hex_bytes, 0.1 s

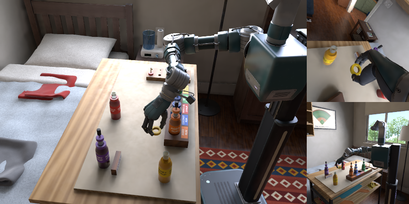R 23 746 750, 0 100 0, -82 0 -58, 35, tips 15 22 124, 24 72 125, 6 72 125, -10 43 56, -22 42 51. Base. Camera 934, 1 63 78, 100 -2 0

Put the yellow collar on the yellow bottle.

9158507C18067FF7F5CB4800800800800800800800800800800800800800800800800800800
